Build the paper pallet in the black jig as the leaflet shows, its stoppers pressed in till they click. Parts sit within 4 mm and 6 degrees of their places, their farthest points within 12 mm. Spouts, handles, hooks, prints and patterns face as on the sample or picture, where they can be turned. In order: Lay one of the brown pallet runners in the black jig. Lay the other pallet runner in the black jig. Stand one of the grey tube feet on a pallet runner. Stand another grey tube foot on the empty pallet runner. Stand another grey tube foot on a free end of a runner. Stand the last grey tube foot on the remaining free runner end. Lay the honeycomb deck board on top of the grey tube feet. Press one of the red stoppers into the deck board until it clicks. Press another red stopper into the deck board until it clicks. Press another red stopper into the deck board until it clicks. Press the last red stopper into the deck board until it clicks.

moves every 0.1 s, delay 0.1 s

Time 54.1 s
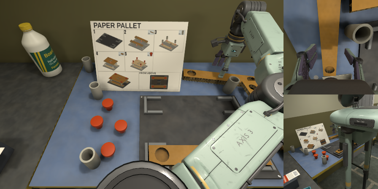C549 R594607383499600499481499402080e573560296 E500549

R500503500
hold
hold
R500506500
R501512501
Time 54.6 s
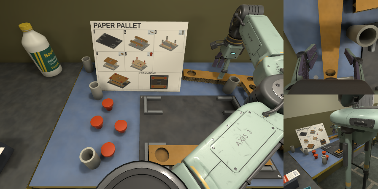C549 R594609383500600500481500402080e573561296 E500549

R501518501500499500500
R500518501
R500516500
R501512500501500500476
R501506500
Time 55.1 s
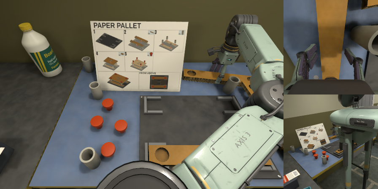C549 R594617383500600500482500402080e574565296 E500549

R500503499
hold
hold
hold
hold
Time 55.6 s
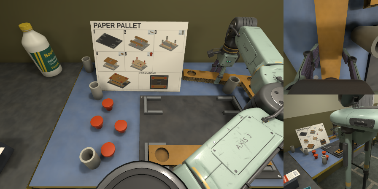C549 R594618383500600501482501402060e575566295 E500549

hold
R500493502500500500495
R500485505
R501478512
R502475517
R501471512500498499500
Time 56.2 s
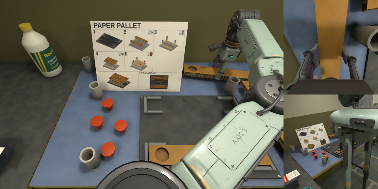C549 R595612387500600501482501402059e572563298 E500549

R502468499500498499500
R502466481500498500500
R500466467500498500500
R497470457500497500500
R493475453499497501500
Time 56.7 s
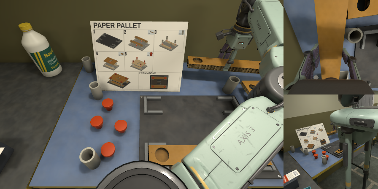C549 R595594377501600501487501401059e574553291 E500549

R486481452499497501500
R478486452499497501500
R469494457499497501500
R462502463499497501500
R456509469499497501500
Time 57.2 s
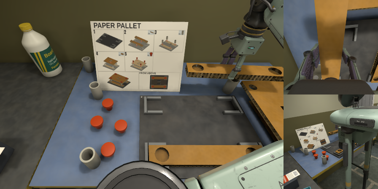C549 R582588355501600501492501400059e582550267 E500549

R453514472499497501500
R453518475499497501500
R454521478499497501500
R456524481500497502500
R457527483500498502500
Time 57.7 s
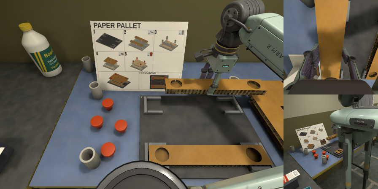C549 R558598343501600501497501400059e585552257 E500549

R464525486500498501500
R472522490
R482519495
R492514498
R497508499
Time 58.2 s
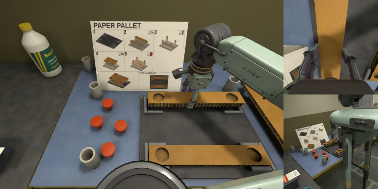C549 R546608338500600501499501400059e586556257 E500549

hold
R500500500
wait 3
R500501500
R500503500500499500500
R500505500
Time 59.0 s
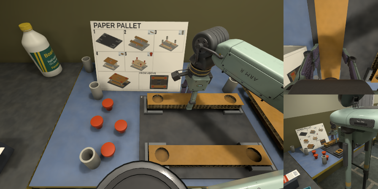C549 R546610338500600501499501400059e586556257 E500549

R500505500
R500505500
R500506500
R500506500
R500506500
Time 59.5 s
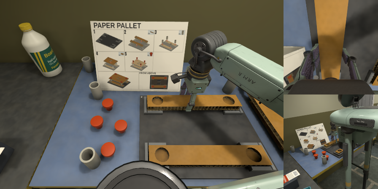C549 R546613338500600501500501400059e586558257 E500549

R500506500
R500506500
R500506500
R500505500
hold
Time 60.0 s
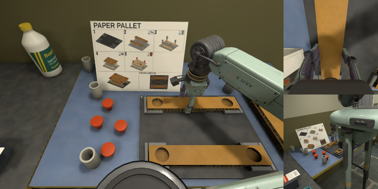C549 R546616338500600501500501400059e587560257 E500549

hold
R500501500500500501516
hold
hold
hold
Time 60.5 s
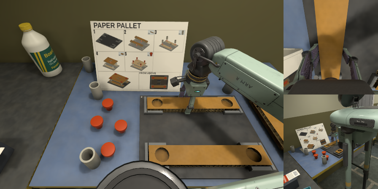C549 R546616338500600501500501400073e587560257 E500549

hold
hold
R500489500
R497478499500500500486
R482473492
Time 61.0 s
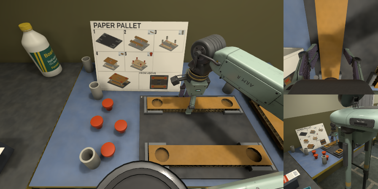C549 R545612338499600501500501400075e586558257 E500549

R466475486
R456475487
R454474493
R452473498
R451473502
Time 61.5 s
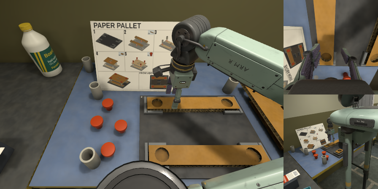C549 R524598334500600501500501400061e582548265 E500549

R452474506
R452474509e481489543
R453475511e478492545
R453475513e473489544
R453476515500500500500e471494546
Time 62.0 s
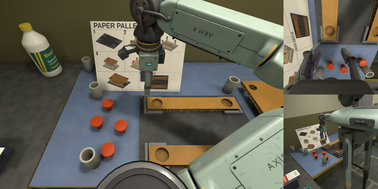C549 R499585339500600500500500400061e571539286 E500549

R452477517e467494545
R452479520
R454480521e461492537
R453480523e458499540
R454483525e457498535
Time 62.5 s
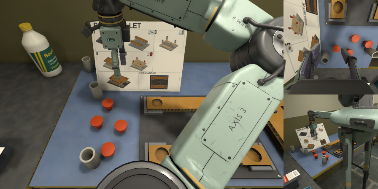C549 R475573349500600500500500400061e551536308 E500549

R455486527
R455487527
R455490530
R456493533
R458498535
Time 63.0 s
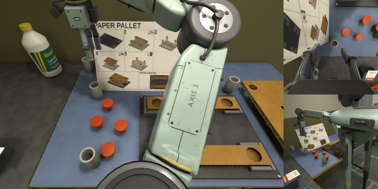C549 R451567364500600500500500400061e526533321 E500549

R460502537
R463509539
R467516541501500500500
R473524541
R477531541
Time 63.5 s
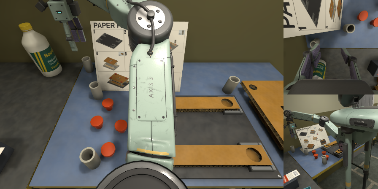C549 R434571382500600499500499400061e503537328 E500549

R485536539
R491539535
R497538529
R500532522
R503525515
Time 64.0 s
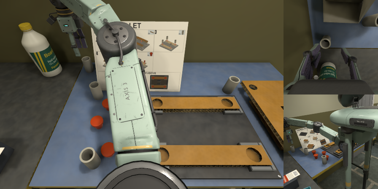C549 R428589399500600499500499400061e485548332 E500549

R502518508
R501510504
R500503501500500500500
hold
R500500500
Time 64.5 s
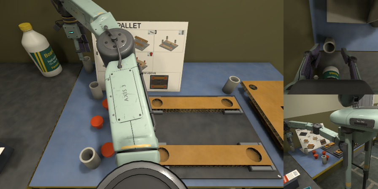C549 R428595402500600500500500400061e483553333 E500549

hold
R500501501
R500507502
R500515504
R501522503
R500524502
R500520500e508505502
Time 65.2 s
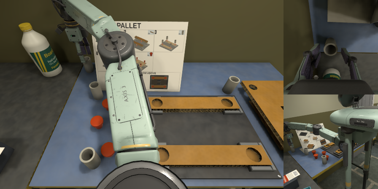C549 R428601403500600500500500400061e484555334 E500549

R500515500500500501479
R500508500
R500504500
hold
hold
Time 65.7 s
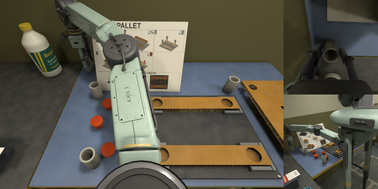C549 R428608403499600500500500400046e486558335 E500549

R500500500500500500496
hold
R500498499
R500490496
R499480490
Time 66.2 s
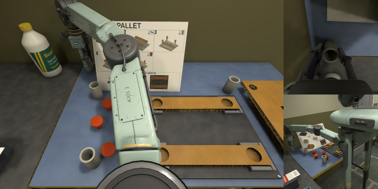C549 R428607403499600500500500400042e487557335 E500549

R499472476
R501468462
R508468455
R515471452
R522476452
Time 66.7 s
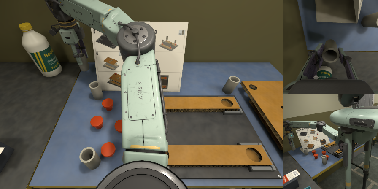C549 R429592387499600501500501400042e504545332 E500549

R527479453
R532483455
R536487456e547498487
R540490457e548503486
R542493461e547502483
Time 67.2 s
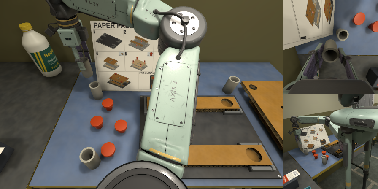C549 R445583362499600501500501400042e529540324 E500549

R545495463e547499478
R548497464e548502474
R550500467
R550503471
R553505474
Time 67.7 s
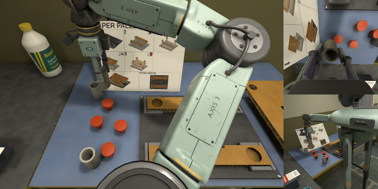C549 R469582344499600501500501400042e554542309 E500549

R553507478e543507460
R556510483
R555512488
R555515495e532517459
R554517502e527513459
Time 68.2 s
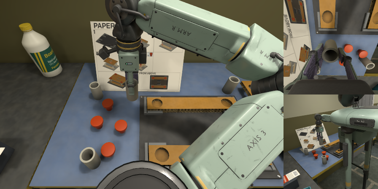C549 R493586335499600500500500400042e571548293 E500549

R546516508e517502465
R535515513e510499476
R522514511e505501488
R512512507
R504507503
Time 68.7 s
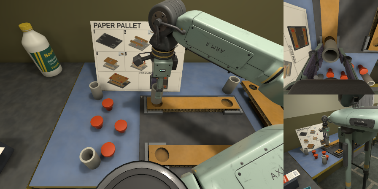C549 R515595338499600499500499400042e580551277 E500549

hold
hold
hold
R500501500
R499503499
R499505499
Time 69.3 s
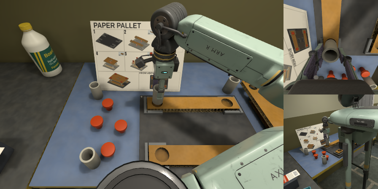C549 R516596339500600500500500400042e580552277 E500549

R500505500
R500506500
R500506500
R500506500
R500505500
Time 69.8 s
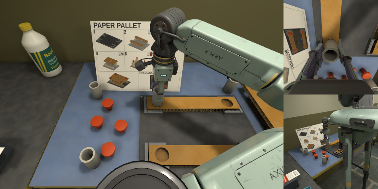C549 R515599339500600500500500400042e580553277 E500549

R500506500
R500506500
R500506500
hold
hold
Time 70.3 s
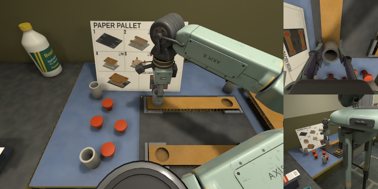C549 R515602339499600500500500400042e581555277 E500549

R500500500
hold
R500501500500500500516
hold
hold
hold
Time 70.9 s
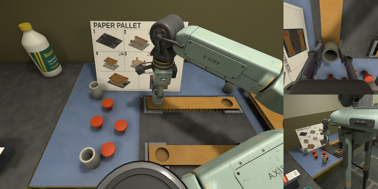C549 R515603339499600500500500400052e581555277 E500549

hold
hold
R500489500
R498477500
R489468502
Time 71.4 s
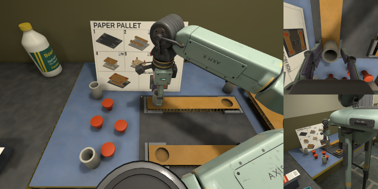C549 R515600339499600500500500400058e580553277 E500549

R477465506500500500503
R463471510
R454481511
R448489512
R447494512
